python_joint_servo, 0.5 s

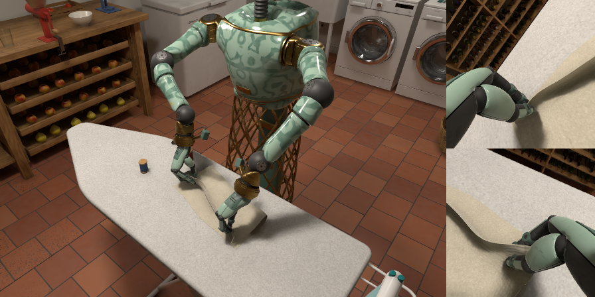R joints 78 8 71 77 -119 -51 105, 429 42 904, -25 39 -89, 92 -20 -34, 0, tips 14 30 105, 22 40 105, 4 38 105. L joints 95 39 40 75 80 16 -137, 496 243 906, -6 0 -100, -98 18 6, 0, tips 15 -35 105, 16 -44 106, 4 -43 106. Torso joints 794. Camera 958 620 1618, -60 -52 -61, -65 76 0
right.servo_j([1.361, 0.145, 1.234, 1.340, -2.073, -0.894, 1.833])
right.gripper.move(0.000)
right.move_thumb(0.014, 0.030, 0.105)
right.move_index(0.022, 0.040, 0.105)
right.move_middle(0.004, 0.038, 0.105)
left.servo_j([1.653, 0.685, 0.697, 1.305, 1.389, 0.278, -2.393])
left.gripper.move(0.000)
left.move_thumb(0.015, -0.035, 0.105)
left.move_index(0.016, -0.044, 0.106)
left.move_middle(0.004, -0.043, 0.106)
torso.move(0.794)

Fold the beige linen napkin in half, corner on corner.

right.servo_j([1.313, 0.091, 1.317, 1.046, -1.724, -0.899, 1.439])
right.move_thumb(0.014, 0.047, 0.099)
right.move_index(0.017, 0.030, 0.100)
right.move_middle(0.004, 0.033, 0.103)
left.servo_j([1.557, 0.563, 0.810, 1.054, 1.772, 0.501, -2.803])
left.move_thumb(0.014, -0.050, 0.099)
left.move_index(0.017, -0.033, 0.102)
left.move_middle(0.004, -0.037, 0.103)
